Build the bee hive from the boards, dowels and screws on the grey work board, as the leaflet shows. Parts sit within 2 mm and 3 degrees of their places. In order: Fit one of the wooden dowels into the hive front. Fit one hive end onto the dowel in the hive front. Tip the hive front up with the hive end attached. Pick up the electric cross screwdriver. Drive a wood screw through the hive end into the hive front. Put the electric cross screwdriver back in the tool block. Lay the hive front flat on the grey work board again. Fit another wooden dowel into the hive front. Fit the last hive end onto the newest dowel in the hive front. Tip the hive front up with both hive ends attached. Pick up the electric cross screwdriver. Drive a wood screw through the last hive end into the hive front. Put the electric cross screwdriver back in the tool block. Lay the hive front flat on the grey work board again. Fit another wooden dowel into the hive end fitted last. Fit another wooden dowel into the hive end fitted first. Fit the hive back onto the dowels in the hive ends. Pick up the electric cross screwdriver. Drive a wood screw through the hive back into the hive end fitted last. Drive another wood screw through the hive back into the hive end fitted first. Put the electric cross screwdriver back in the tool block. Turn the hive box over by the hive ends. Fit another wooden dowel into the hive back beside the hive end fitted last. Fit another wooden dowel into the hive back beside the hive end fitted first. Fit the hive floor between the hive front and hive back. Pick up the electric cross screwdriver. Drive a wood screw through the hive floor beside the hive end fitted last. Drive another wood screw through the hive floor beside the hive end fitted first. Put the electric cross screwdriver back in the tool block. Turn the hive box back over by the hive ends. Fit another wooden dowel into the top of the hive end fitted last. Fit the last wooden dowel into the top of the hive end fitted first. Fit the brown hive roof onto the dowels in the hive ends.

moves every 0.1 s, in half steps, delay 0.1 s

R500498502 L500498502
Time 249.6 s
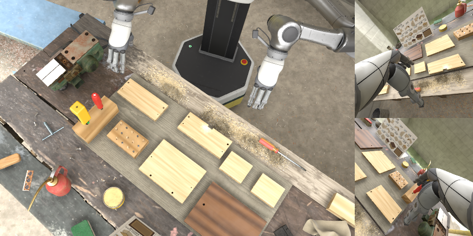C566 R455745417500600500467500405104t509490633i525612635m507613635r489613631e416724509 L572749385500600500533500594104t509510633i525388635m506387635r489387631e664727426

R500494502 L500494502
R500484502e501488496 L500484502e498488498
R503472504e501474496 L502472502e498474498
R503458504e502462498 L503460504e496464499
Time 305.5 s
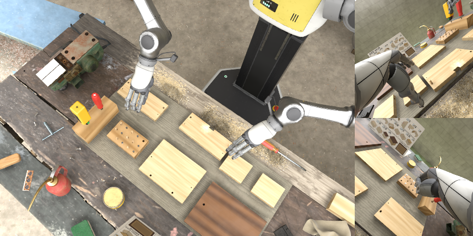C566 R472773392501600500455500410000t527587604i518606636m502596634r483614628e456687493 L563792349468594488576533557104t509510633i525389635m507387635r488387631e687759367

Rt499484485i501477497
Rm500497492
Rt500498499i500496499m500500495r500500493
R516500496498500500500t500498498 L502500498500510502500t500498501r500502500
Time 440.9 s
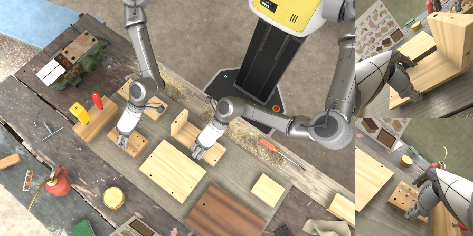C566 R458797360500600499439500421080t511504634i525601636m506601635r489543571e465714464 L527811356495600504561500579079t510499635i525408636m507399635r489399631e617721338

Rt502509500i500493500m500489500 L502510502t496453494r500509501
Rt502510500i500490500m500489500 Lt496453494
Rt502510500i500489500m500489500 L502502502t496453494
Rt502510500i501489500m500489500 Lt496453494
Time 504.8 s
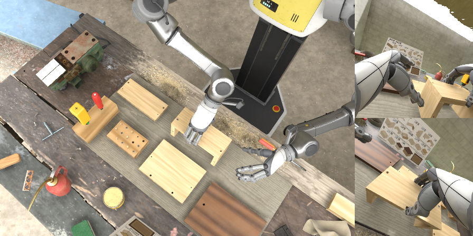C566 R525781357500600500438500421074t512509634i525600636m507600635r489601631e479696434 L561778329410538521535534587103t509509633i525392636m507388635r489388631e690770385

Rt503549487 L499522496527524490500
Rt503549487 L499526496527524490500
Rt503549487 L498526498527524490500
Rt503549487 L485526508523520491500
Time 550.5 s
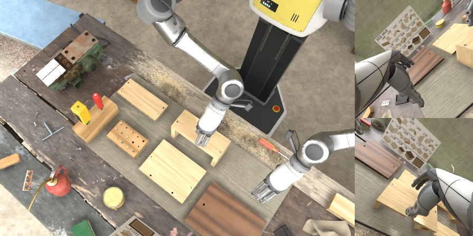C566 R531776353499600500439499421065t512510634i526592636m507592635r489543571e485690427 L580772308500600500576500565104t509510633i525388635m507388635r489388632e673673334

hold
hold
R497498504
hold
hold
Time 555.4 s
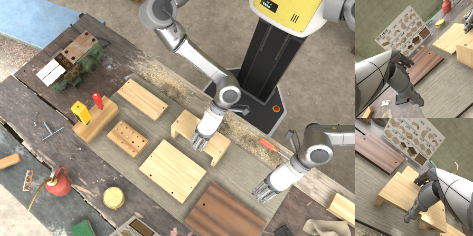C566 R530786353499600501439500421091t509495634i525602635m506603635r489601631e485696427 L580772308500600500576500565103t509509633i525389635m507389635r489389632e686701337

Rt499495499i500501500m500495500
Rm500495500
Rt500505501i500498500m500499500r500498501
Rt500520504i500488501m500496500r500496501
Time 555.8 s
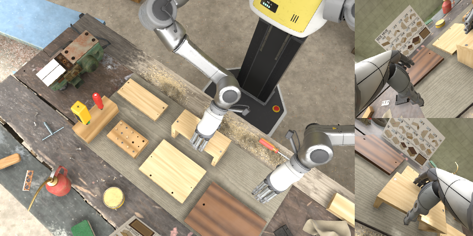C566 R530786353499600501439500421094t509490633i525603636m506599636r489601631e485696427 L580772308500600500576500565103t509509633i525389635m507389635r489389632e686701337

Rt501538503i499479500m500491499r500494501
Rt502551498i499473498m500485498r500493500
Rt502549498
R498496502t502548497i498473498m500484498r500493500 L498498502500498500500
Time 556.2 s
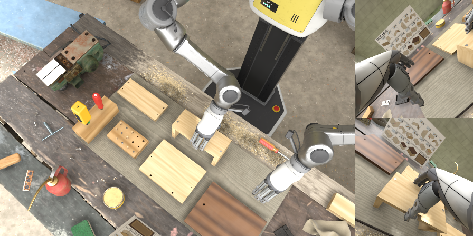C566 R531786354499600501439500421084t510498635i525598636m506599635r489600632e485696427 L580772308500600500576500565103t509509633i525389635m507389635r489389632e686701337

R498472502498498500500t501548497r500492500 L493488505510492501500
R498444502496496499500t501547497e491462505 L485478506525484503500
R497438506490490497500t501547497 L479470507529480506500
R495446511481482494500t501547497 L479468509529478506500
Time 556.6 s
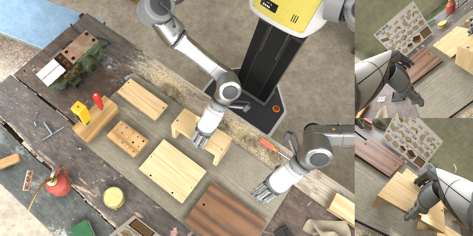C566 R530779353500600498441499420084t510498635i525598636m506599635r489599632e484693428 L578770308498599512570493571103t509509633i525389635m507389635r489389632e684700336

R494460513475476493500t501547497 L481470509531478504500
R494474513473476493500t501547497 L481472509531480504500
R491480511473476493500t501547497 L481472507529480506500
R493480509473474493500t501547497e462530562 L483472506529478506500
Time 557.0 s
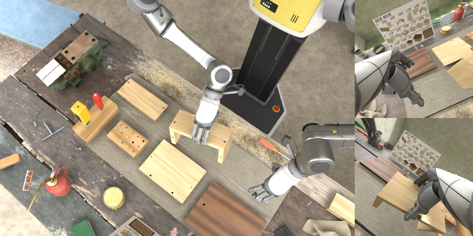C566 R529771354507597478457483411084t510498635i525598636m506599635r488599632e473694442 L573763311489593536558477578103t509509633i525389635m507389635r489389632e680696335

R493480509473474491500t500547497e464528563 L483472508531478504500
R493482511473474491500t500547497e468538565 L481472509531480504500
R491482511473474491500t500547497e471546568 L481474509529480506500
R491480509471474492500t500547497i499473498e477550568 L481474509529478506500
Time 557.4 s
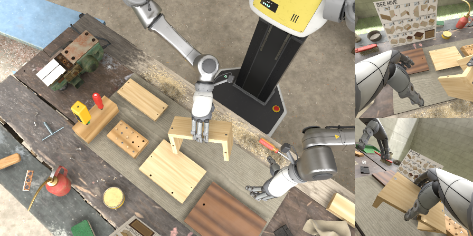C566 R528767355518591462473467409084t510498635i525598636m506599635r488599631e466701456 L568757313478581554546460579103t509509633i525389635m507389635r489389632e677694333

R491482509471476492500t500547497 L483474508529478504500
R491482511473476491500t500547497 L483474508529480504500
R491482511473474491500t500547497 L483474508531480506500
R491482509471474492500t500547497 L483476510531480506500
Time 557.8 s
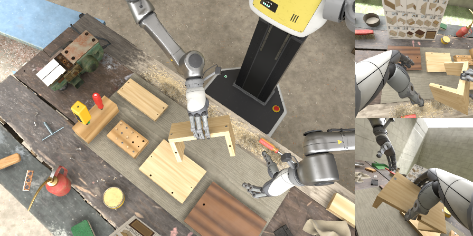C566 R527763356530581450486452413084t510498635i525598636m507599635r489599631e463710467 L564752314467569565536446576103t509509633i525389635m507389635r489389632e675694333

R493482507471474492500t500547497 L483476510529480506500
R493484507473474493500t500547497 L483476510529480504500
R489486508473476493500t499547497 L483474510531478504500
R487486508471476492500t499547497 L483474510531478506500
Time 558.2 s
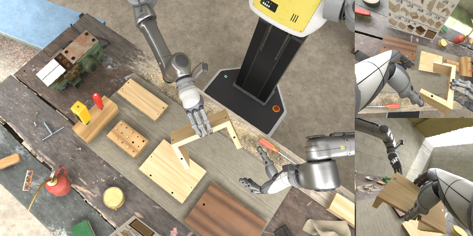C566 R527758357546567442501434425084t510498635i525597636m507598635r489599631e472743485 L559746316452548573526429565103t509509633i525389635m507389635r489389632e674695332

R487484510469478492500t499547497r501492500 L483476510529480506500
R491480507469480494500t499547497 L483476510529480506500
R493476507467482496500t499548497m500486498 L483476512531478506500
R493474507464484499500t499548497 L483476512531478506500
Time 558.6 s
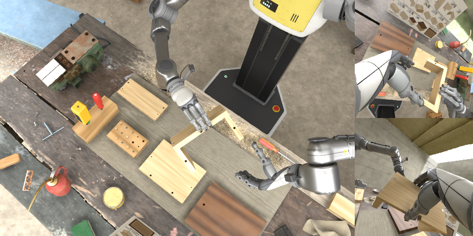C566 R524754358558552437510419442084t510497635i525597636m507598635r489599631e491765487 L555740318438529573521416551103t509509633i525389635m507389635r489389632e674696332

R493474507464486499500t499548497 L484476514529480504500
R495472507464486499500t499548497 L484476514529480504500
R495472507464486501500t499548497 L482476514531480506500
R495472505464486501500t499548497 L483476512529480506500
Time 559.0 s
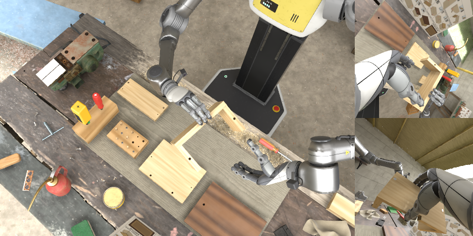C566 R523749359564536432514408464084t510497635i525597636m507598635r489599631e499771483 L551735320427513568517408536103t509509633i525389635m507389635r489389632e674696333

R495470505464484501500t499548497 L487482512523484505500
R495470505466484500500t499548497m499486499 L493488509512490502500
R494472503466486500500t499547497 L497494504506496501500
R494470503464486501500t499547497
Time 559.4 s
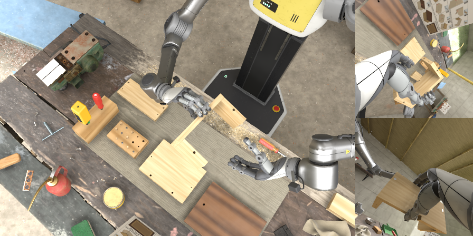C566 R521743360571519432518402491084t510497635i525597636m507598635r489599631e503772475 L548732321421501561517404524103t509509633i525389635m507389635r489389632e675697333

R495470505464484501500t499547497 L501498504
R496470503466484500500t499548497
R496476503474488501500t499548497r500493500
R498484502484494500500t499548497
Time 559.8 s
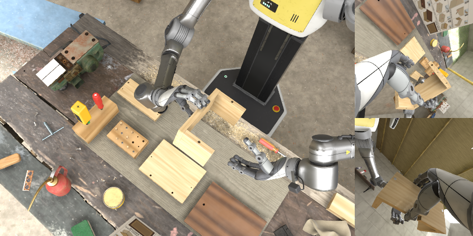C566 R520737361578502437518404519084t510497635i525597636m506598636r489598631e504768463 L548732321421500561517404523103t509509633i525389635m507389635r489389632e675697333

R500488502492496499500t499548497
Rt499548497
Rt499548497
Rt499548497
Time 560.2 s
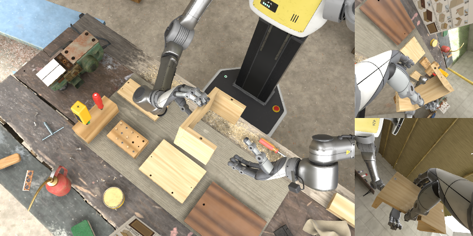C566 R520736361579500439517404523084t510497635i525597636m506598636r489598631e504767461 L548732321421500561517404523103t509509633i525389635m507389635r489389632e675697333

Rt499548497
Rt499547497
Rt499547497 L499498506
Rt499547497
Rt499547497
Rt499547497
Rt499547497
Rt499547497
Rt499547497 L486498514
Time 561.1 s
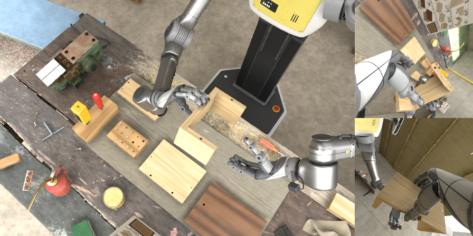C566 R520736361579500439517404522084t510497635i525597636m506598636r489598631e504767461 L548732322421500561517404523103t509509633i525389635m507389635r489389632e675697333

Rt499547497 L458498536
Rt499547497 L436500553500498502500e456502488
Rt499547497 L429500558e448500487
Rt499547497 L431500559500496502500
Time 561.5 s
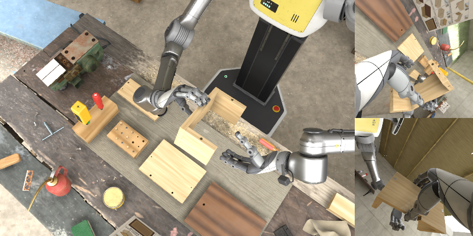C566 R520736361579500439517404522084t510497634i525597636m506598636r489598631e504767461 L538732329420500561518404523103t509509633i525389635m507389635r489389632e667697331

Rt499547497 L433500557
Rt499547497 L435500555500498502500
Rt499547497 L436500553500498502500
R501498504t499547497 L445500545
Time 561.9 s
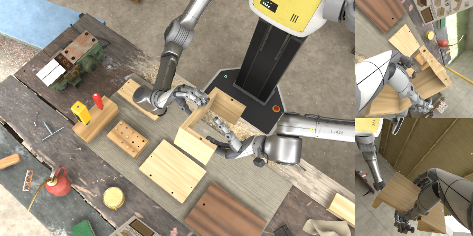C566 R520736361579500439517404523084t510497634i525597636m506598636r489598631e504767461 L525733339420499560519404523103t509509633i525389635m507389635r489389632e659698329

Rt498547497 L458496536
Rt498547497 L473498526
Rt498547497 L486496516e480496499
R503496504498500500500t498547497 L495498509
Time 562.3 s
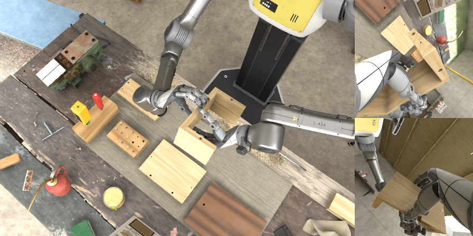C566 R520736361579500439517404523084t510497634i525597636m506598636r489598631e504767462 L515733347419498559519404523103t509509633i525389635m507389635r489389632e649698328

Rt498547497 L499498504
Rt498547497
Rt498547497
Rt498547497
Rt498547497m500486498 Lt501495501i500505501m500503500r500502500
Rt498547497 Lt501493501i500507501m500505500r500504500
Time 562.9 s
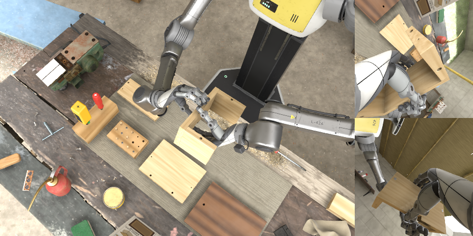C566 R520736361579500439518404523084t510497634i525597636m506598636r489598631e504767462 L514733347419498559519404523103t509509633i525389635m507389635r489389632e649698328

Rt498547497 Li500506500m500505500
Rt498547497 Lt501496500i500503500m500505500r500504500
Rt498547497 Lt500502500i500503500m500505500r500504500
Rt498547497 Li500504500m500505500
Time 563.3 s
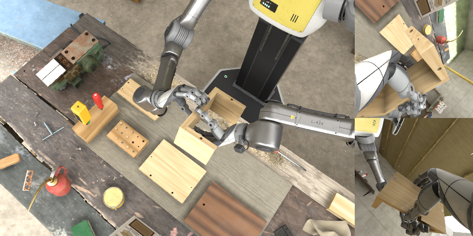C566 R520736361579500439518404523084t510497634i525597636m507598635r489598631e504767462 L514733347419498559519404523090t510502634i525396636m507396635r489394632e649698328

Rt498547497 Lm500505500r500504500
Rt498547497 Li500499500m499500500r500504500
Rt498547497 Lt500489501i500504501m500502500r500506500
Rt498547497 Lt501470501i499514501m500507500
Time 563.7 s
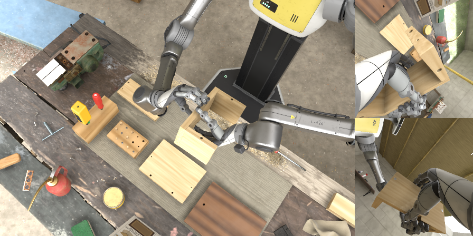C566 R520736361579500439518404523084t510497634i525597636m507598635r489598631e504767461 L514733347419498559519404523090t510505634i525399636m506399635r489398632e649698328

Rt498547498 Lt502453497i499525500m500514499
Rt498547498m500487499 Lt502452495i498528499m500516499
Rt498547498r500493500 Lt502453495i498528499m500517499
Rt498547498 Lt502454495r500501500
Rt498547497 Lt502454495
Rt498547497 Lt502454495
Rt498547497 Lt502454495
Rt498526501i499486500m500493499r500496500 Lt502454495
Rt500502500i500499500m500499500r500499500 Lt502454495
Rt500499500i500501500m500501500r500501500 Lt502454495
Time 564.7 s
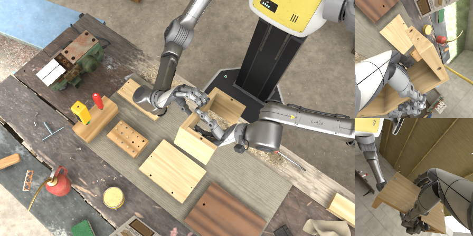C566 R520736361579500439517404523085t510496634i525596636m507597636r489598631e504767462 L514733347419498559519404523084t510499635i525399636m507399635r489403632e649698328

Lt502454495
Rt500501501i500502500m500502500r500502500 Lt501454494
Ri500502500m500502500r500502500 Lt501454494
Rt500501500i500505500m500505500r500505500 Lt501454494
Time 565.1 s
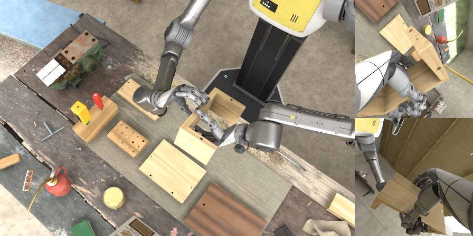C566 R520736361579500439517404523091t509491633i526598636m507599636r489599632e504767461 L514733347419498559519404523083t511498635i525399636m507398635r489403632e649698328

Rt500501500i500509500m500511500r500511500 Lt501455495i498529499
Rt500499500i499509500m500511500r500510500 Lt501455495
Ri499507500r500508500 Lt501455495
Ri499504500 Lt501455494m499518498
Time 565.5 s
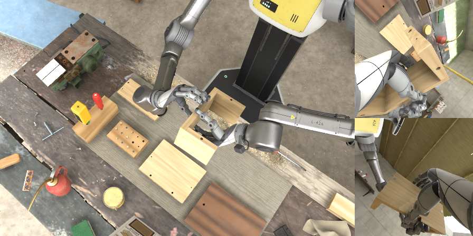C566 R520736361579500439517404523103t509490633i525608636m507610636r489610632e504767461 L514733347419498559519405523083t511498635i525399636m507398635r489403632e649698328

Rm499501500 Lt501455494i498529499
R491498509i500501500 Lt501455495
R471498526 Lt501455495
R447502543502504500500 Lt501455495
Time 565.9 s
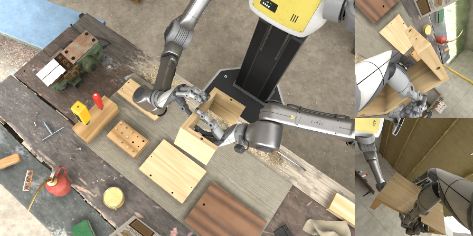C566 R518736362579500439517404523104t509490633i525610636m506611636r489612632e503767463 L514733347419498559519405523083t511498635i525399636m507398635r489403632e649698328

R431506555504508501500 Lt501455495
R430516550506514501500 L501504506494502499500t501455495
R445524529510524503500e494510545 L501518508483510494500t501455495
R463532513515530504500 L501530510475516491500t501455495
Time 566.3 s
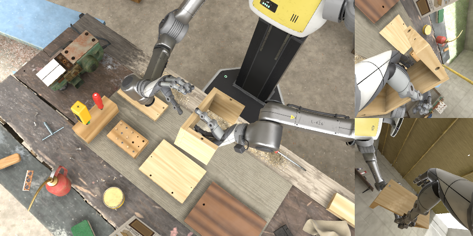C566 R505738371575502434520404519104t509490633i525611635m506611636r489612632e498768472 L514733347420499559519405525083t511498635i525399636m507398635r489403632e649698328

R471536506517532504500 L501536510470518490500t501455495
R471536506517534504500 L501536510470518490500t501455495
R471534506515534504500 L501536510470518490500t501455495
R471534506515534506500 L501534510470518490500t501455495
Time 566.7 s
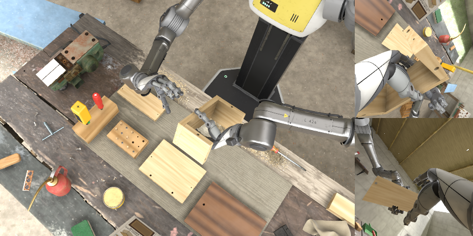C566 R496747372554515417525403499104t509490633i525611635m506611636r489612632e501773486 L515743350430520569517412543083t511498635i525399636m507398635r489403632e643697328

R470534504515534506500 L502534512470518490500t500455494
R470534504515532504500 L502534514471518492500t500455494
R472534504517532504500 L502534512471516492500t500455494
R472532504517534504500 L504536512470516490500t500455495
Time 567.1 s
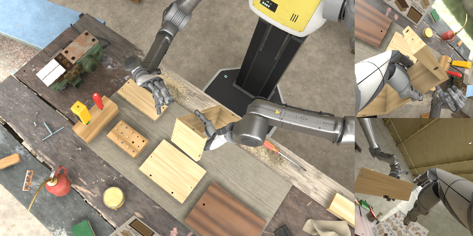C566 R489755372535525410527405484104t509490633i525611635m506611636r489612632e503775493 L515751351440537571519421558083t511498635i525399636m507398636r489403632e639697328

R474532503518534502500 L502534512470518490500t500455495
R476530501520530499500 L502534512470518490500t500455495e466496504
R478526501524528497500e497500523 L502536514470518490500t500455494e464496505
R480522501526526495500e479494527 L502536514469516492500t500455494e464500505
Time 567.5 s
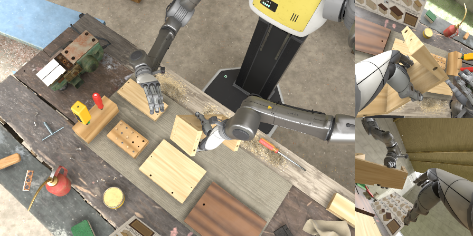C566 R481763372511541409520410462104t509490633i525611635m506611636r489612632e506776502 L516761354455559567523436573083t511498635i525399636m507398636r489403632e632696329

R482518500527524492500e459480530 L502538514470516490500t500455494
R484514498527520490500e443458526 L502532512470518490500t500455495
R484516498529520488500e424440524 L502536514470518490500t500455495
R484516498529520488500e406418518 L502536514471518492500t500455495
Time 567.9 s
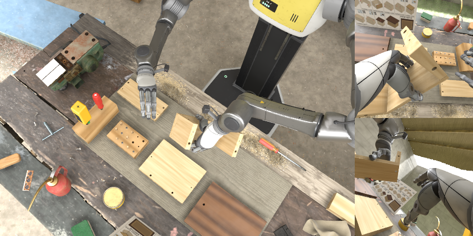C566 R476769371499559419506419441104t509490633i525611635m506611636r489612632e494768509 L516771356468576557530452582083t511498635i525399636m507398636r489403632e625697331

R484516498527520490500 L502536516471518492500t500455494
R483516496529520490500 L504536516470518490500t500455494
R484516498529522490500 L504538514470518490500t500455494
R478518501529522490500 L502538514471518492500t500455494
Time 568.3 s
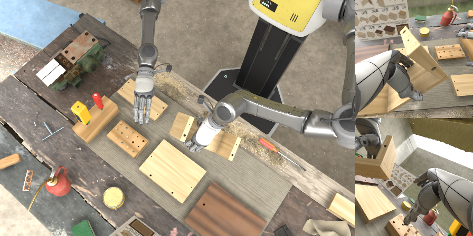C566 R472774371493575434489434426104t509490633i525611635m506611636r489612632e471742508 L517780358480589542539468586083t511498635i525399636m507398636r489403632e618700333

R478518499529522490500 L504538514471516492500t500455495
R482516498531522490500 L506536513468516490500t500455495
R484516498531520490500 L504536516468518490500t500455495e458510518
R481518496531520490500 L502538516471518492500t500455494e458514520
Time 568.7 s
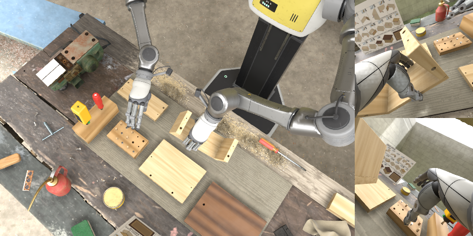C566 R467779371491586450473450418104t509490633i525611635m506611636r489612632e463726501 L517788360490596525548483586083t511498635i525399636m507398636r489403632e612703335

R481518496531520490500 L504538516471518492500t500455494e458518522
R483518496531520490500 L504542514475516491500t500455494e461524523
R483518494529522490500 L504548512481512492500t500455494e469532522
R483516494529522490500 L505546507487506496500t499455495i499529499e478534519
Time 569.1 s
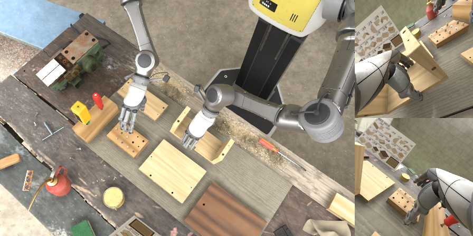C566 R461785372494596474454474415104t509490633i525611635m506611636r489612632e459710486 L517799362499600503560498580083t511498635i525399636m507398636r489403632e602709341

R483516494529520490500 L504530503t499455495e489524511
R485524494527518492500 L502512500t499455495
R489538495521516493500 Lt499455494
R494542497516510496500 Lt499455495
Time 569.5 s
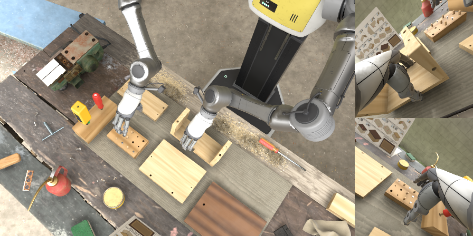C566 R457790371498600493442493419104t509490633i525611635m506611636r489612632e459705477 L518806363500600500561500579083t511498635i526399636m507398636r489403632e601712342

R498532498 Lt499455495
R502516500 L504496501t500455495
R504506501 L504496501t500455495
Lt500455495
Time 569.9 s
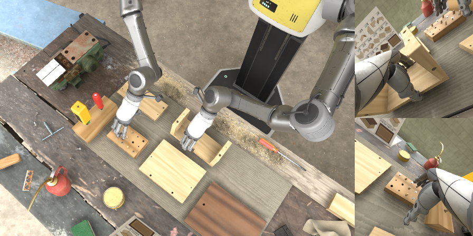C566 R456797371500600500438500421104t509490633i525611635m506611636r489612632e461708472 L518806363500600500561500579083t511498635i526399636m507398636r489403632e601713342

Lt500455495
Lt500455495
Lt500455495
Lt500455495i497529499
R506496499 L504494499t500455495
L506494497t500455495
